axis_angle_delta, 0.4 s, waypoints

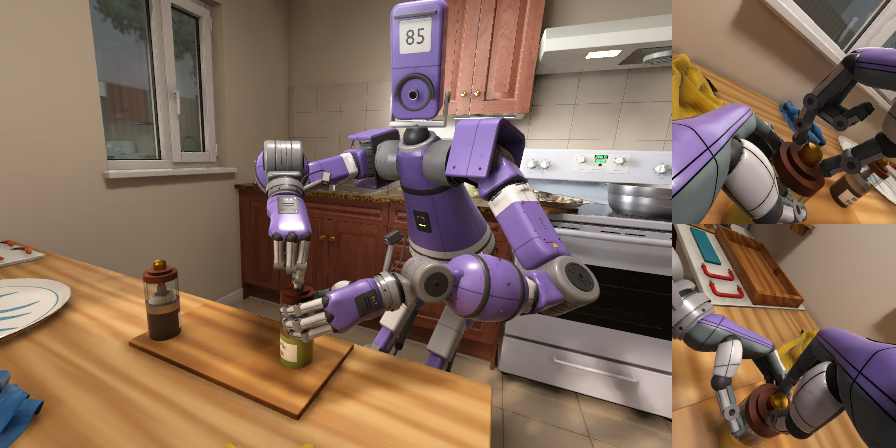R 584 134 163, 1 2 -100, 47 88 2, 12, tips 16 28 125, 15 66 126, 7 44 70, -10 42 62. L 583 138 114, 37 -86 -34, -92 -40 0, 51, tips 15 -12 124, 21 -77 125, 4 -79 125, -13 -77 121. Base. Camera 871 561 368, -64 -74 -21, -76 65 3

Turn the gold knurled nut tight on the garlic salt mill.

right position: 0.0 0.0 0.0; gripper: 0.3; thumb: -1.6 0.8 -0.1; index: 1.5 -0.7 -0.1; middle: 0.0 0.0 0.0; ring: 0.0 0.0 0.0
left position: 0.0 0.0 0.0; rotation: -0.58 0.74 0.33 0.1; gripper: 3.6; thumb: 0.2 -4.4 -1.3; index: -0.1 2.4 -0.6; middle: 0.1 1.3 -0.3; ring: 0.1 0.7 -0.1
base: 0.0 0.0 0.0
